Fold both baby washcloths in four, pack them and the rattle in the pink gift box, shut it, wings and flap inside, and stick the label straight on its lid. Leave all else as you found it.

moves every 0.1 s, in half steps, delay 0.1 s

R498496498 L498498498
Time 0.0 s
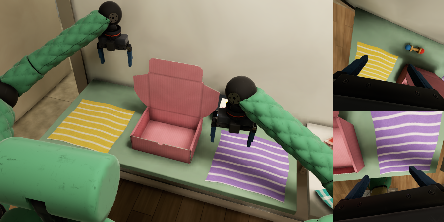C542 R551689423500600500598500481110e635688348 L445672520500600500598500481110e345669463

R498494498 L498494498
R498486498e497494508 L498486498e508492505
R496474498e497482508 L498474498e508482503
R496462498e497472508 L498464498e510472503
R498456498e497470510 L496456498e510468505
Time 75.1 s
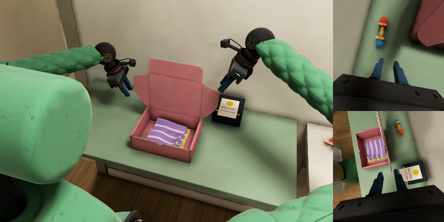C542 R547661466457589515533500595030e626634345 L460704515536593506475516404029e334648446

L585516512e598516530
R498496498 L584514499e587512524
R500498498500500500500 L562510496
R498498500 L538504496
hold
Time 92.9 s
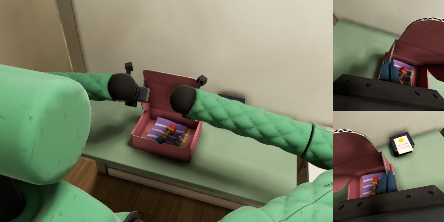C542 R522679452527566570592503461002e619646356 L473679468520566573597498475002e338651446

R484540463543502485500 L484540461543498485500e483556481
R486544465543500485500 L486544465543500485500e487562477
R490544469541500485500 L488546471543500485500e489560477
R490550473543500483500 L490550475545500485500e493560478
R491548477541498485500 L489548477543500487500e495558478
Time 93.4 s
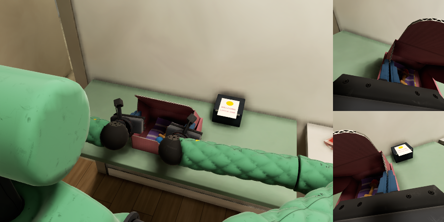C542 R519691443534528590593506463002e617662351 L470691460527528592596494474002e335666441

R497534482527494484500 L491534485530504496500e489532485
R501520488513492485500 L491520491520508503500e487506491
R501506492505496490500 L492506495510506505500
L496500498
hold
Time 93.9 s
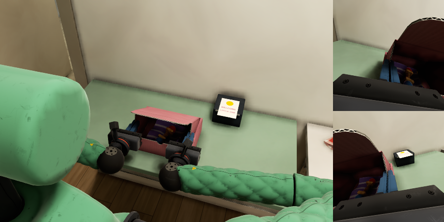C542 R519696441533512594594501467002e617665348 L469697458531512594595499469002e332670438

hold
hold
hold
L500498500
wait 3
R498498500 L500498498500500500518
hold
hold
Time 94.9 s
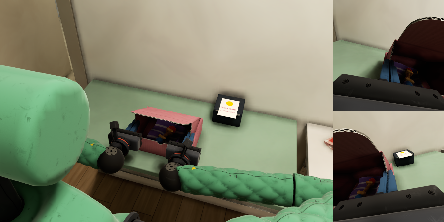C542 R519697441533512594594501467002e617666348 L469697458531512594595499469002e332670438

R498498498
L495496490
L490494475
L474492466500500502500
L454488465500502504500e459486487
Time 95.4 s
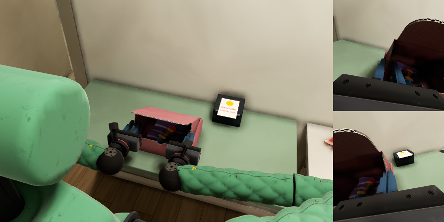C542 R519697441533512594594501467002e617666348 L468696454531512594595499469020e331671437

L441484482497510514500e429454483
L437478516492520530500e403414478
L451470543489530543537e398404469
L475464552486538557500e412422466
L491458552484542563500e440444472
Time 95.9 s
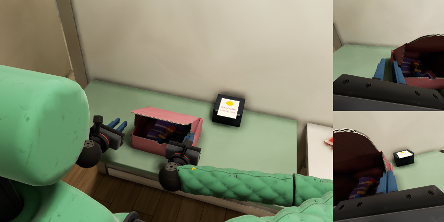C542 R519696441533512594594501467002e617666348 L455692456540525588588517456020e312656432

L499454546484544565500e463452486
L504454534486544563500e494456504
L513448515486542561500e521468521
L520442497484542563500e547452541
L527438482484544565500e570420557
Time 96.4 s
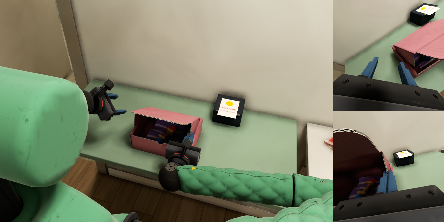C542 R519697441533512594594501467002e617666348 L455679466544565562538549422057e307640432

L532430474484546569500e594400566
Re500502500 L542438467486540563500
L557450462487534553500e622428560
Re500492500 L577466455492524538500e633450557
L594494448495512522500
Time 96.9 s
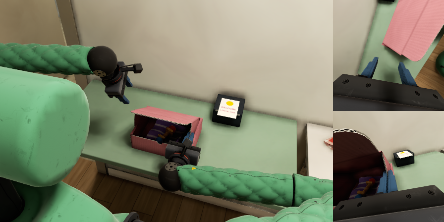C542 R519697441533512594594501467002e617667348 L467664459519590539480542412057e334618448

L606496445497506512500
L602506446499504508500
L587502454500504506500
L558500468
L529498482500502500500e544500505
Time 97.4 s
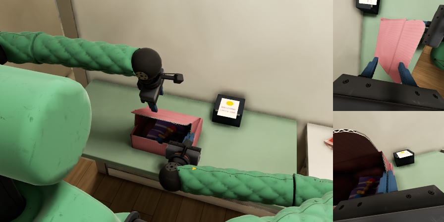C542 R519697441533512594594501467002e617666348 L493665447511593536471538412057e365616456

L508498493
hold
hold
hold
hold
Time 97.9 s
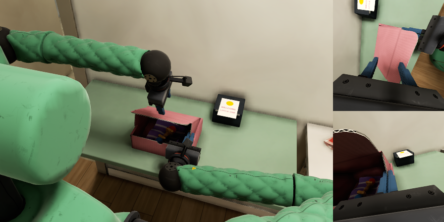C542 R519697441533512594594501467002e617666348 L496665445512593536470538412057e367615457

hold
L496508498
L494522498
L492534495498500500500
L493540490
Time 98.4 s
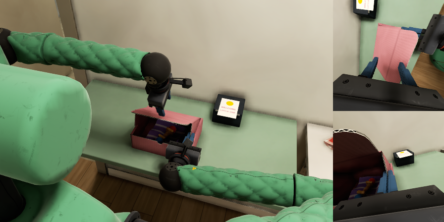C542 R519697441533512594594501467002e617666348 L495668445512593536470538412057e367617457

L493544488
L493548488
L494550494
L496548498e500530500
L498536502e502518500
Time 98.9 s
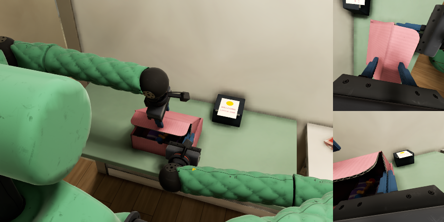C542 R519697441533511594594501467002e617666348 L494679443512593535470537412056e366624457

R498496500498500502500 L500522504e504512500
L500496502e504504500
L498474500
L498460498
R496496498500498500518 L498458498
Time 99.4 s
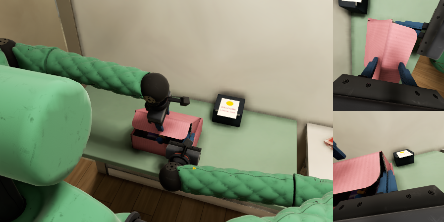C542 R520697441533513594594501467002e617666348 L494681443512593535470537412057e366624457

L498472498
L498484498
R498498498502500500500
R496496494
R490494475
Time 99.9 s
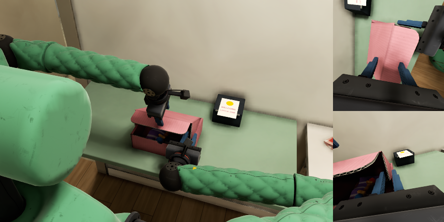C542 R519697441532512594594501467020e617666348 L494676443512593535470537412057e366622457

R487492457
R509490446496496498500e523484461
R537486448488490495480e547450429
R562484476475476490500e563412398
R572486507461466485500e568388384
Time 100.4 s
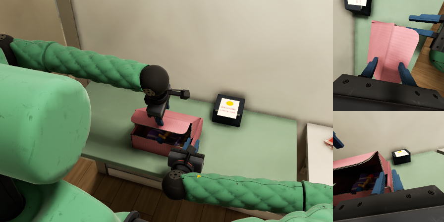C542 R522695431529515594596498471019e622662339 L494676443512593535470537412057e367622457

R562486528457462485500e549404397
R546484537455460485500e531422424
R535484540455458485500e519426455
R527484540459460485500e511422487
R523486540461462487500
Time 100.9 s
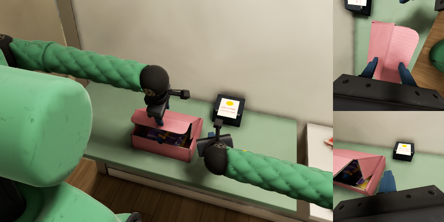C542 R537692437502549587597480510000e634638316 L494676443512593535470537412057e366622457

R524488538459464487500
R513494543459464485500
R497502554457462485500
R484506563455460483500e466454618
R477506571451456481500e455480635
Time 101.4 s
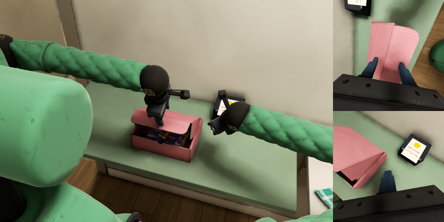C542 R542691450484578560584479550000e633619326 L494676443512593535470537412057e366622457

R475510579445452480500e442518653
R469510582443448480500e423544669
R457514577449452483500e409564664 Le506508500
R439516574453458483500e393574663
R418518563465468486500
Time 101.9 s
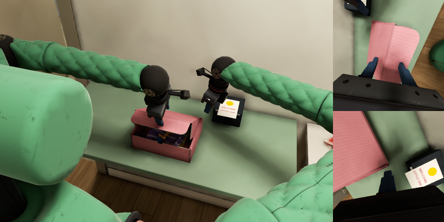C542 R535694471484598509551500586000e616624364 L494677443512593535470537412057e366622457

R403528548477478490500
R405534538485484491500
R426542525488490493500
R449550511494494498500e443528550
R470550498e466528528
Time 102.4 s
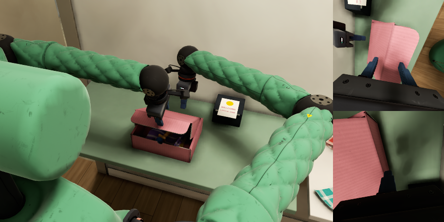C542 R511704485494598483532518593000e589633394 L494676443512593535470537412057e367622457

R485534489e483524513
R491518487e490520507
Re492514505
R498498496
R498498496
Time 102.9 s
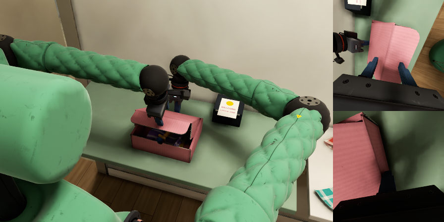C542 R508711483494598483532518593000e589635394 L494676443512593535470537412057e367622457

hold
L498500498
L496506494
L497516492
L498524494
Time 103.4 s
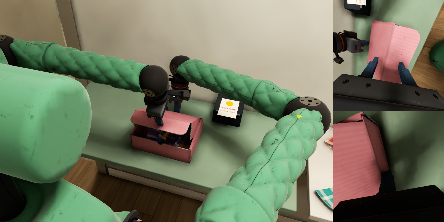C542 R508712483494598483532518593000e589635394 L494677443512593535470537412057e367623457

L500528500
L503530510
L507528518e502518500
L508524527e502514500
L508520531
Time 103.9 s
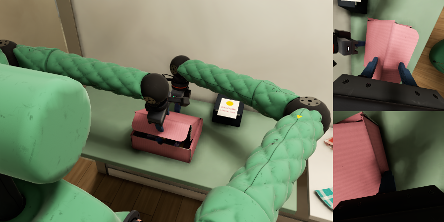C542 R508712483494598484532517593000e589635394 L495685445512593534470536412058e367627457

L508520529
L507520522
L501524510
L498530498
L496534494
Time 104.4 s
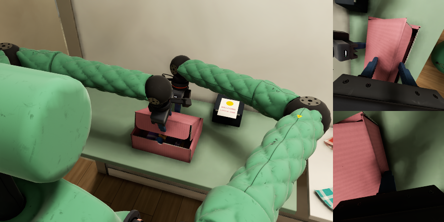C542 R508712483494598484532517593000e589635394 L497691450512593534470536412057e367631457

L495536492
L495530492
L495526490
L497518492496500502500
L496510494486500505521
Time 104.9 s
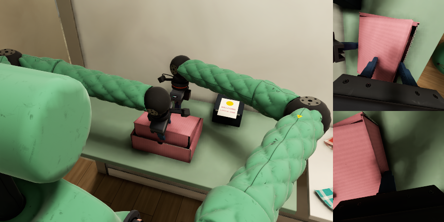C542 R508712483494599484532517593000e589635394 L496699448512593535470537412059e367635456

L496504496475498508500e504506500
L496506494467498512500
L497508492463500512500
L497516492465500512500
L496520494477500509500
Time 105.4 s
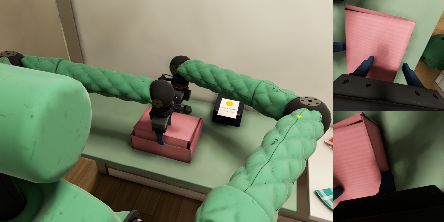C542 R508712483494598483532518593000e589635394 L495702446504599510468511406080e369638456

L498520496488500503500
L498512498494500502500
hold
hold
hold
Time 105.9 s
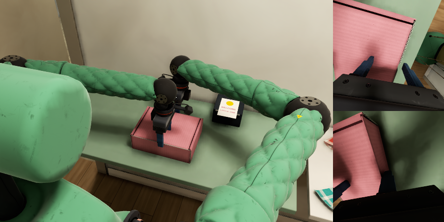C542 R508712483494598483532518593000e589635394 L495705446501600501468501405079e370640456

R498496500 L496486500
R500490500 L488472505
R500472500 L465460522
R502452500502500498500 L439458538498500500500e444476494
R516440499508500497500 L426460555
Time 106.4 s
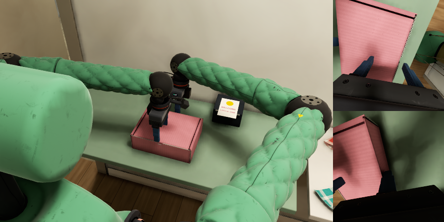C542 R508708483494598484532517593000e589634394 L490700449501600501468501405080e366638456

R534438494516500493528 L428466565498500502460
R563452482529500490500 L457474573498500502460
R588466472539500486500e571476428 L491476576500500500460
R604476465545500485500e580480409 L512482563500500500460e512506503
R600478466549500483500 L515488543500500502460e526498506
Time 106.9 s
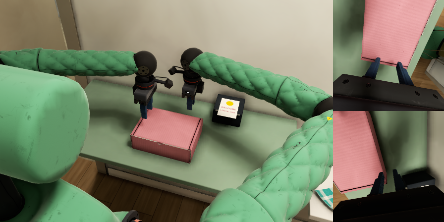C542 R527696479504599513532486594028e607625376 L479692469501600499468499405040e353633454

R594488468551500481500 L511492523502500502460e526494506
R588502470553500479500 L503496508e514502503
R582512471558500478500 Le508508501
R572516473557498480500e544546411
R553516479545498485500e531548430 Le508508503
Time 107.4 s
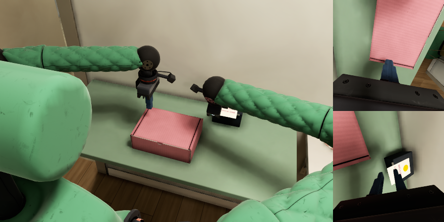C542 R550696472520578560525437574028e624628348 L480691472500600500468500405000e355632454

R537512484531500488500
R516500493518500493500
hold
hold
hold
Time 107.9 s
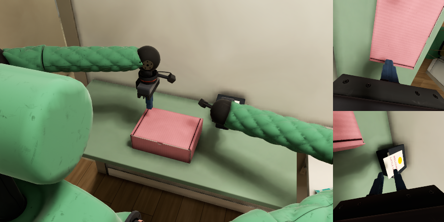C542 R556698470523567571521426563028e627633341 L480692473500600500468500405000e355631454

R505506510
R510516525500498500500
R512522531
R510524531
R508522529
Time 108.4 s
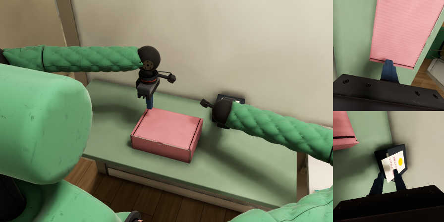C542 R558703475523567571521426564028e626634343 L481692472500600500468500405000e355631454

R507516522
R503498512
R500482504e495492514
R498472500
R498474502
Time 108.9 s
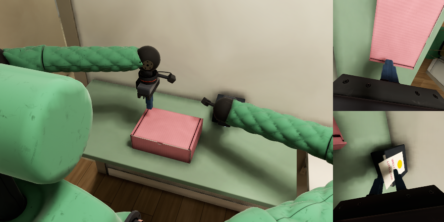C542 R560703480523567571521426564028e625634346 L481692472500600500468500405000e355632454

R498484500
hold
R498496498
R498496498500500498472
hold
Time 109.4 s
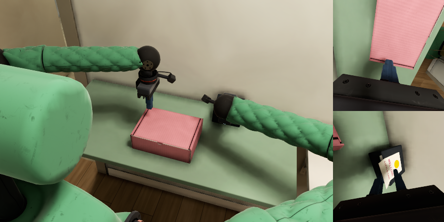C542 R560701480523567571521426564028e625633346 L481692472500600500468500405000e355632454

hold
R496496500
hold
hold
hold
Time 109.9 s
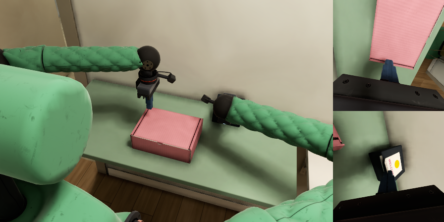C542 R559701480523567571520426564000e625633346 L481692472500600500468500405000e355632454

hold
R498498500500500500500
hold
hold
hold
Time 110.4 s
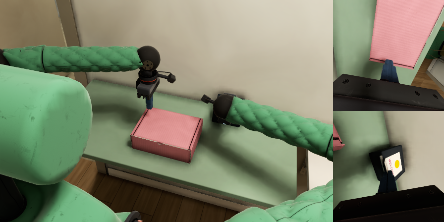C542 R559701480523567570521426564000e625633346 L481692472500600500468500405000e355632454

R498488496504500498500
R497476492508500497500
R491462481514500495500
R488450469522500493500
R485444457533500488500
